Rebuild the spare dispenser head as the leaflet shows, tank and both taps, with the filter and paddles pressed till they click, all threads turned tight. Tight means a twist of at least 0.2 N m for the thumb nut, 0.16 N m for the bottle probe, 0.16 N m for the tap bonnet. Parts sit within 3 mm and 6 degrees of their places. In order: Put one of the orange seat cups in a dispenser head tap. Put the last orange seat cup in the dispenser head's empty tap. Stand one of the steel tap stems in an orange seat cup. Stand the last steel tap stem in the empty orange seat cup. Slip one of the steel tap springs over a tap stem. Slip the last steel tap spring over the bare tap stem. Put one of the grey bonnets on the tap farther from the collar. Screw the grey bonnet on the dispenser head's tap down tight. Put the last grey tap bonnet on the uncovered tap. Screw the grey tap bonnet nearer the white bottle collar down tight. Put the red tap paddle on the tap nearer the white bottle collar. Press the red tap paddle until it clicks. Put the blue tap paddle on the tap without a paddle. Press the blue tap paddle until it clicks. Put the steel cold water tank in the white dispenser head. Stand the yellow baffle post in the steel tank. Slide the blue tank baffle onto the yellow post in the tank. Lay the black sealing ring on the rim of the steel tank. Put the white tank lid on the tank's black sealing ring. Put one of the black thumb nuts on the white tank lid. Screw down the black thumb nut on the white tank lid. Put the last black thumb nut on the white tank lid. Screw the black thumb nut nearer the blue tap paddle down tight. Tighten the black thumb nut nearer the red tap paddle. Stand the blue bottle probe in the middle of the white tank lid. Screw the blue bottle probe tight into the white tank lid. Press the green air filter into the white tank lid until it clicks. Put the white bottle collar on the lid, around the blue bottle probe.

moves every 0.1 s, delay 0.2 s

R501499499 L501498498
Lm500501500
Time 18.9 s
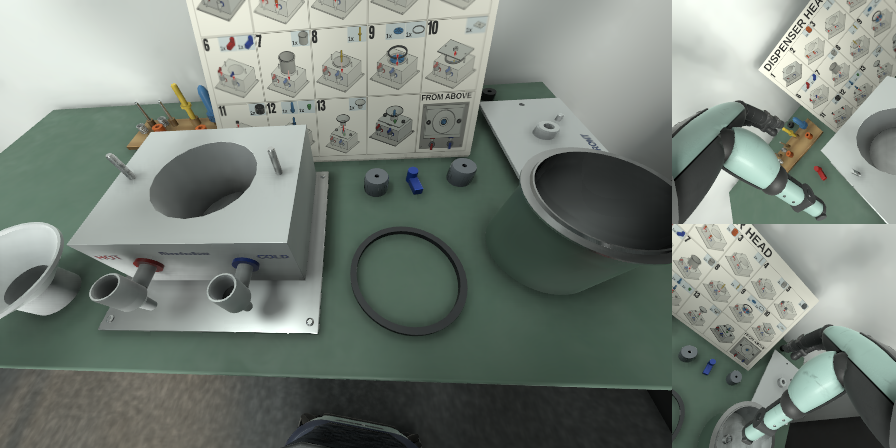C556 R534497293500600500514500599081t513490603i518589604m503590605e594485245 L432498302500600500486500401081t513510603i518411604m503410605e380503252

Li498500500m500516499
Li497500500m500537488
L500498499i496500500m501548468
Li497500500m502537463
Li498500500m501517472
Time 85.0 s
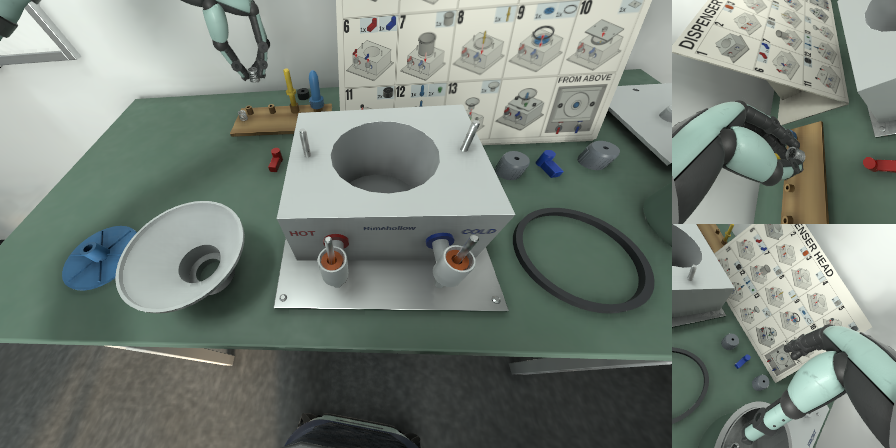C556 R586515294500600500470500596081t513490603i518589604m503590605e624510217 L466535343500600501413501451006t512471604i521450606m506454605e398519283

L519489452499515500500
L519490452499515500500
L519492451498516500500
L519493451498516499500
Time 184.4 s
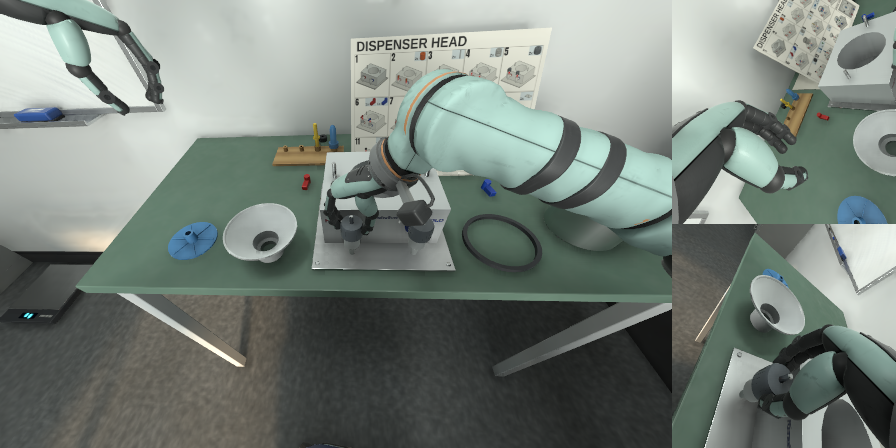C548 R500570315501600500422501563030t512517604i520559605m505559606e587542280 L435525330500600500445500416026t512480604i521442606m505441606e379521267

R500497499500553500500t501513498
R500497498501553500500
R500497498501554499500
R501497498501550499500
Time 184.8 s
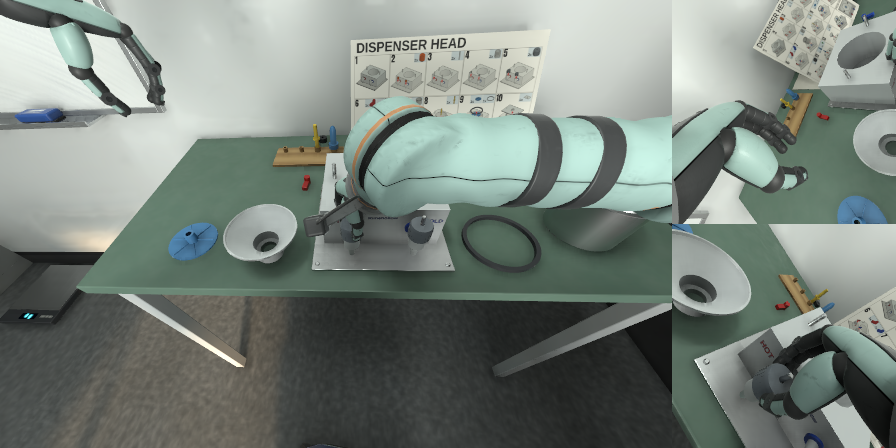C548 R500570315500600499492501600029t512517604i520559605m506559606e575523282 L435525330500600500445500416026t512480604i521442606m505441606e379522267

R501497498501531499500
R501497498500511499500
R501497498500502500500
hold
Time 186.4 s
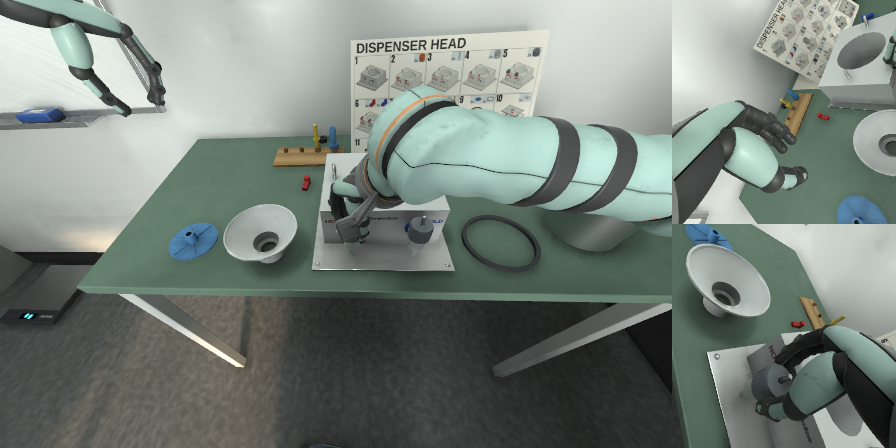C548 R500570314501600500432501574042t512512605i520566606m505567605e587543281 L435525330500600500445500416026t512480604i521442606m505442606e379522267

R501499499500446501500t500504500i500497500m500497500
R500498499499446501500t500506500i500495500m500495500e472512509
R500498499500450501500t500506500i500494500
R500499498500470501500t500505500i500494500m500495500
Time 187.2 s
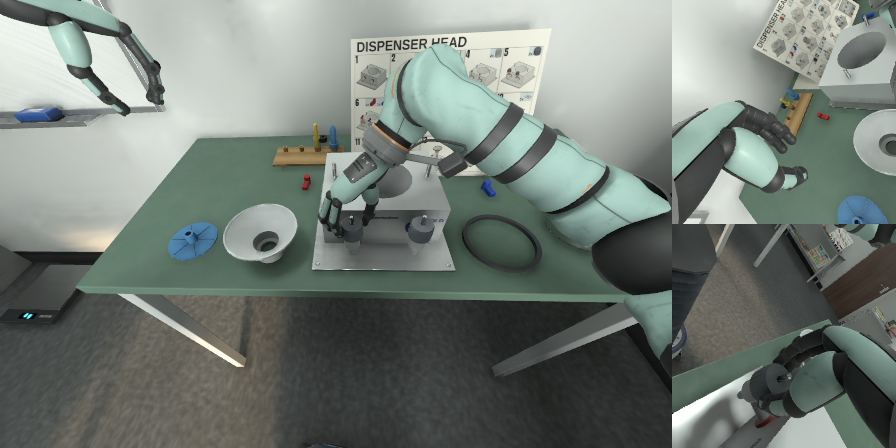C548 R501570315500600500405500470032t513515605i520559606m505560605e579551283 L435525330500600500445500416026t512480604i521442606m505441606e379521267

R501499498500554500500t501507500i499494499m500497499e520488492
R501498498501554501500t501512499i499492499m500495498
R501498499501554500500t502515497i499492498m499493497
R501498499500554500500t503514497
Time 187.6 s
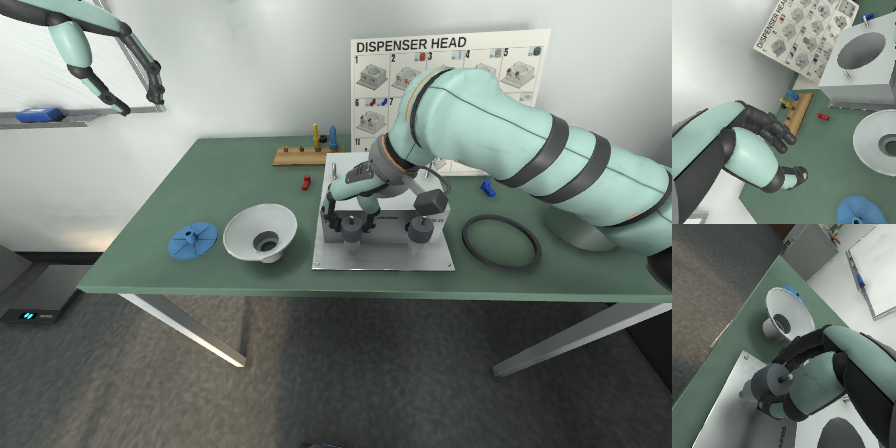C548 R500571315501600500411501546031t512516604i520559606m506559606e587545280 L435525330500600500445500416026t512480604i521442606m505441606e379522267

R501498499501554500500i499491498m499492498
R500498498501554500500m500492498
R500497498501554500500
R500497498501554500500
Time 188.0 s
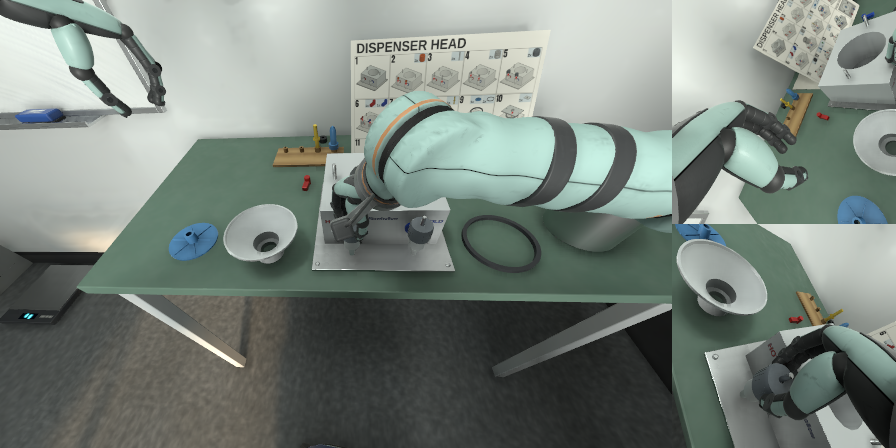C548 R501571315501600499472501596029t512517604i521559606m505559605e579528282 L435525330500600500445500416026t512480604i521442606m505441606e379522267

R500497498501550499500
R500497498501532499500e468478496
R500497498
hold
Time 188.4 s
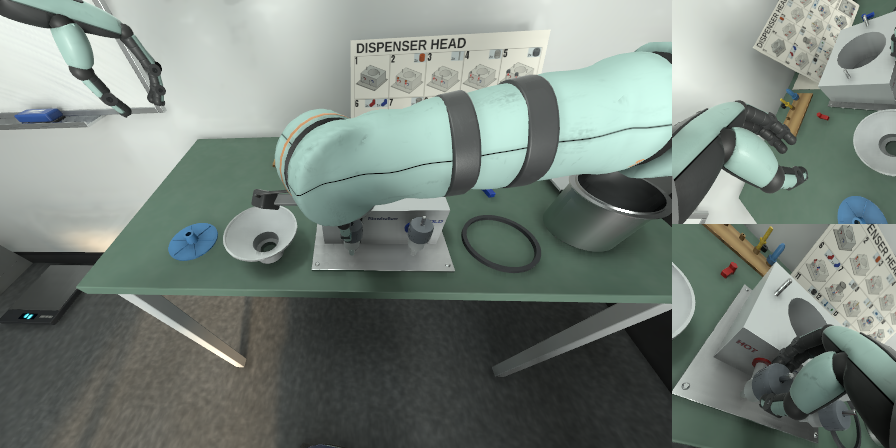C548 R501571315500600499545501589029t511517604i521559606m505560606e562512280 L435525330500600500445500416026t512480604i521442606m505441606e379522267

hold
R500497498501502500500t503510499i499492499m500494498
R500497498500499500500t501503500i499497500m500498500
R500498498500478500500t500499500i500501500m500501500
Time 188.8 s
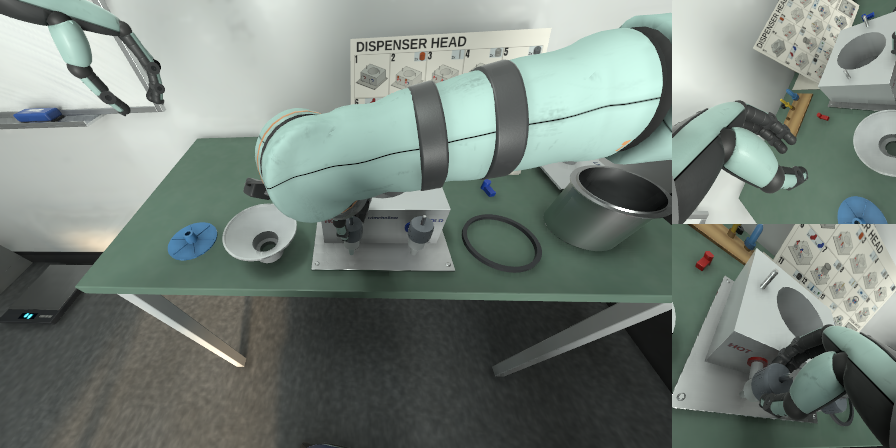C548 R501570315500600500549500587029t512517604i521559606m505559606e561511280 L435525329500600500445500416026t512480604i521442606m505441606e379521267

R500498498500457500500m500501500
R501498498500448501500t500498499i500501499m500501499
R501499499500446501500t500497500i500502500m500501500
R501499499500445501500t500494500i500507499m500506499e537554497
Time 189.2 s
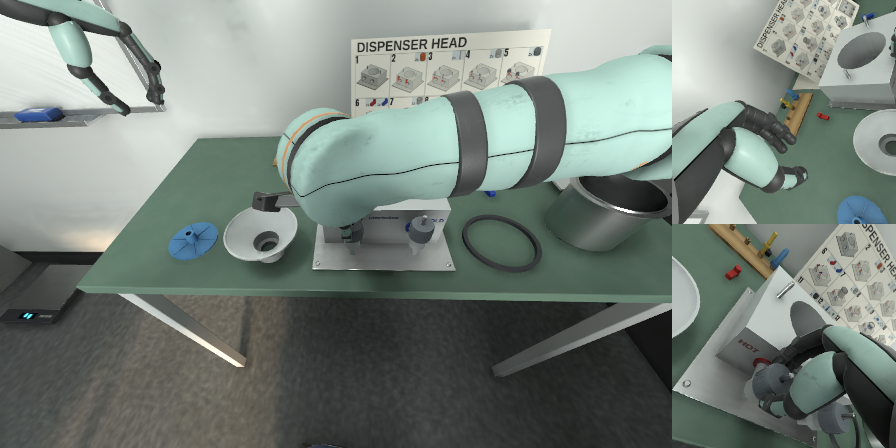C548 R500570315501600499508501600033t512516604i521561606m505562606e575523282 L436525330500600500445500416026t512480604i521442606m505441606e379522267

R501499499500445501500t500496500
R501499500500446501500t501498500i499504499m500504499
R501499500500446501500m500501500
R501499500500446501500m500499500e493529503
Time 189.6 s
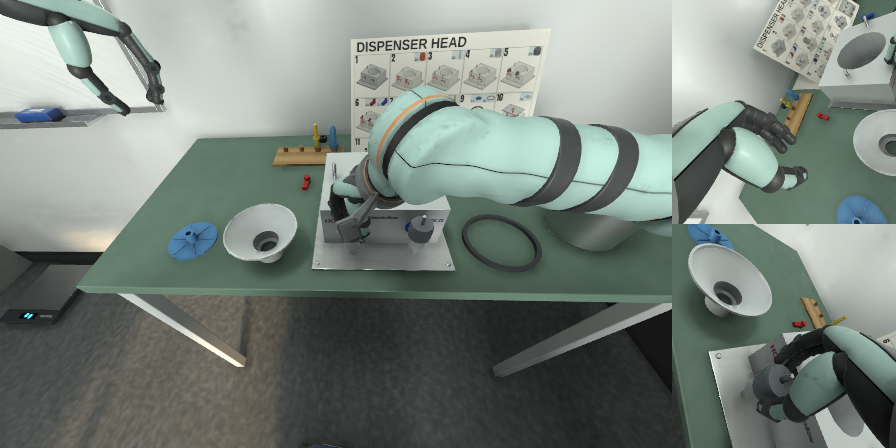C548 R500570314501600500432501573043t512512604i521567605m505567605e587542280 L435525330500600500445500416026t512480604i521442606m505441606e379522267

R501498499500446501500t501504500i500497500m500497500
R500499499500446501500t500505501i500495501m500495500
R500498499500450501500m500495500
R500499498500470500500t500504500i500495500m500495500
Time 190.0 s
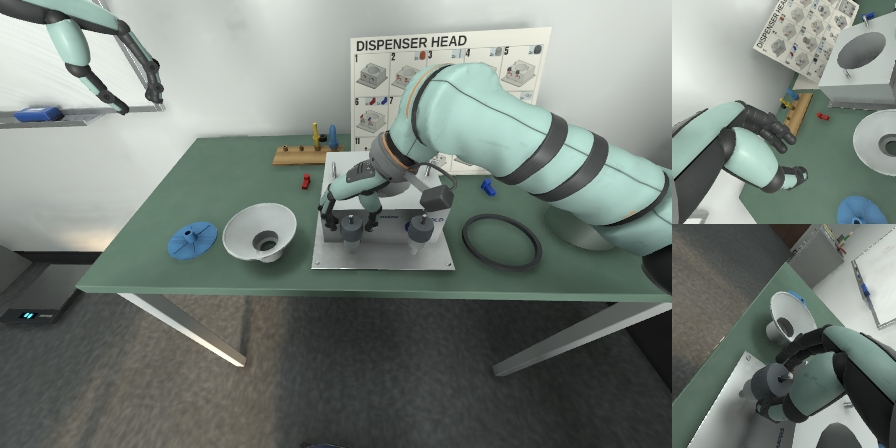C548 R501570315501600501400501499040t513513604i520566605m505566605e581550282 L435525329500600500445500416026t512480604i521442606m505442606e379521267

Rt500504500i500494500m500495500
Rt500500499i500493500m500495500
R501499499500504500500i500499500m500495500
R501499499500520500500t500505499i500497499m500498499
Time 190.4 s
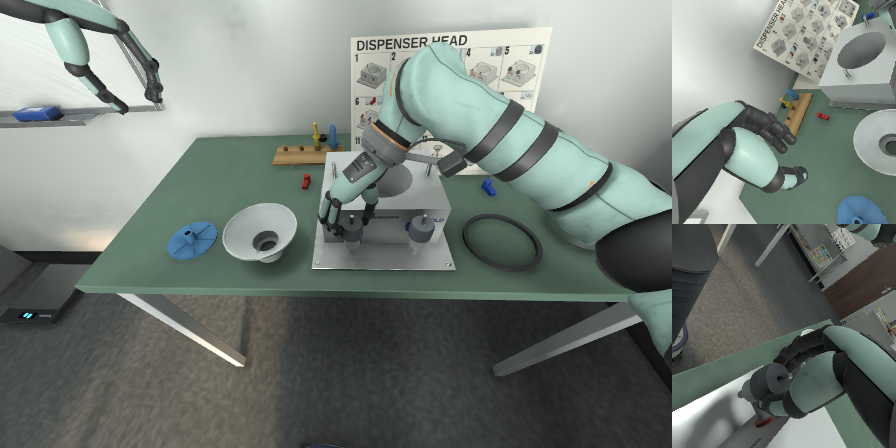C548 R500570314500600501407500463032t513516605i520560606m505560605e576550284 L435525329500600500445500416026t512480604i521442606m505441606e379521267

R502499499500537500500t501514498i499494498m500496498
R502498499500544500500t503522495i499490497m500493497e523499491
R501498498500546500500t504523494i499489497m500491496
R500498498500546500500i498488497m500490496
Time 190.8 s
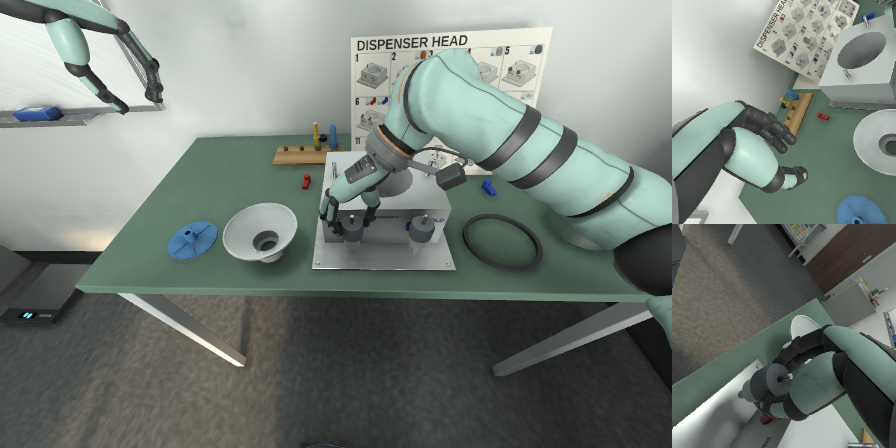C548 R501570315501600500400501501029t511517604i520559605m505559605e584550281 L435525329500600500445500416026t512480604i521442606m505441606e379521267

R500498498500546501500i498488497
R500498498501546501500e499478500
R500498498501542500500t505522494m499490497
R500497498501526500500
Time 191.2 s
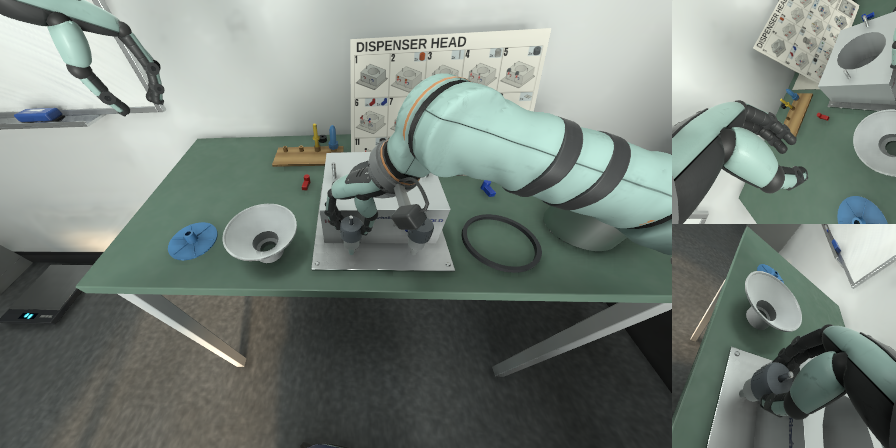C548 R501571315501600500424501565028t511518604i520558605m506558605e587541280 L435525330500600500445500416026t512480604i521442606m505441606e379521267

R500497498500510500500
hold
hold
Rt504517496i499491498m500492497
